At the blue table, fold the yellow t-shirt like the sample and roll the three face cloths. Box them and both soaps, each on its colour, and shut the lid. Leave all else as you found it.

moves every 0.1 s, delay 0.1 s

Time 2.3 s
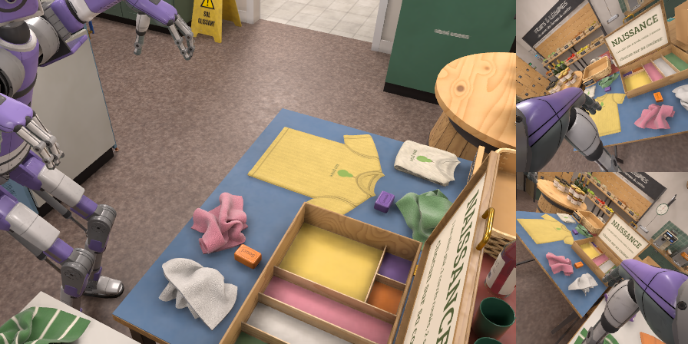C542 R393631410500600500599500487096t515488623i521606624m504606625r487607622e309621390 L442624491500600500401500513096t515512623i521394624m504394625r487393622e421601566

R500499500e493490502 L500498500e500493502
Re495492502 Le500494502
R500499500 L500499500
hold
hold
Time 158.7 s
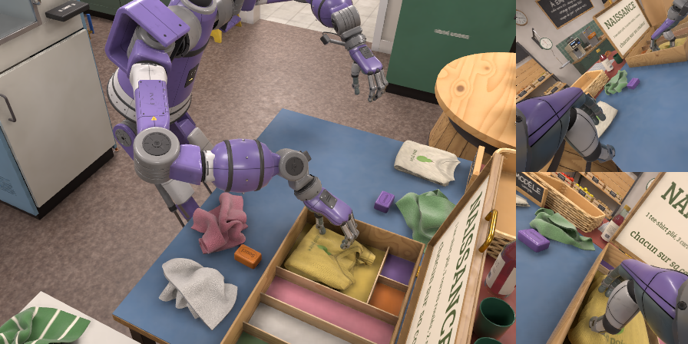C542 R544716435509600496589490455045t515517624i521578625m504577625r488578622e444656437 L576685548509599486445516582046t515484624i521423626m504422625r487422622e533641645

hold
R501503499t500496500i500502500m500503500
R502502499500500501500t500494500i500503500m500505500r500503500
R503503498t500494501r500502500
R503502498501500501500t500491501i500504500m500507500r500504500
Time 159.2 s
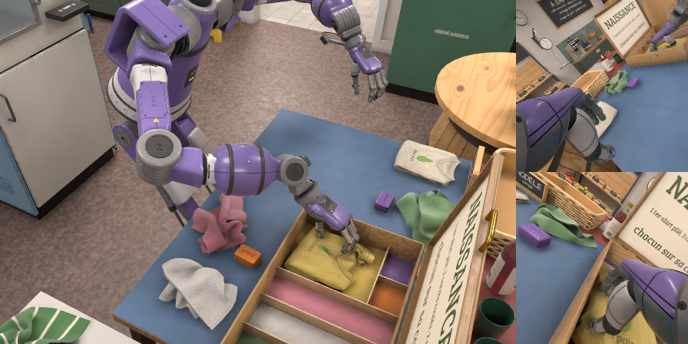C542 R544717435509600496589491455050t515515624i521580625m504580625r488581622e445657437 L576685548509599486445517582046t515484624i521423626m504422625r487422622e533641645

R503502498501500501500i500502500m500504500r500502500
R504503498t501490500i500506500m501507500r500505500
R504503498500500501500r500503500
R504503498t501490499i500508500m500507500r500505500e507497500
R504503498500500501500t501491499i500507500m500506500e507497500
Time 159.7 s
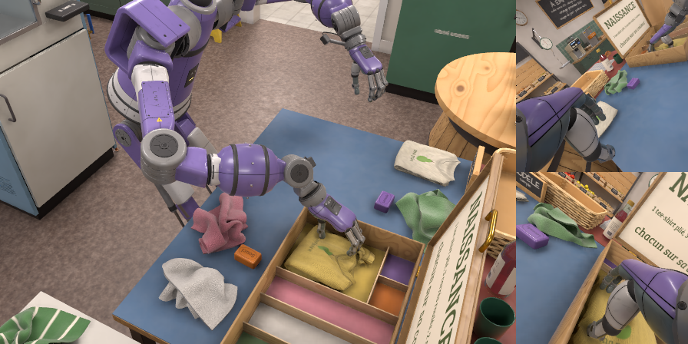C542 R546717434507600497589492455066t515506625i521586625m505588625r488586622e447657438 L576685548509599486445516582046t515484624i521423626m504422625r487422622e533641645

R504502498500500501500t501490499i500508500m500506500r500505500
R503502498t501490499i499507500m500506500r500505500
R502502498501500501500t501491499m500505500
R501501499i500499500r500503499
R500498500t501500500i500498500r500500499
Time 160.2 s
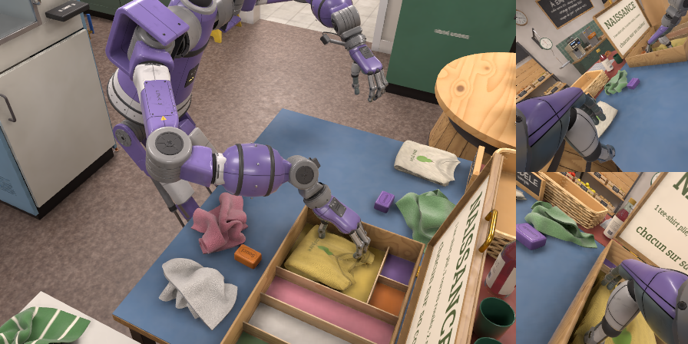C542 R548718432505600498589494455086t515496624i520597625m504597625r487593622e450656438 L576685548509599486445516582046t515484624i521423626m504422625r487422622e533641645

R500492500t500514502i500493501m500496501r500497500
R500484500t501526501i500489501m500492500
R500476500t501529499i500486501m500490500
R500473500500499501500t501518498m500492500r500496500
R499473501t500507498i500494499m500493500r500494500
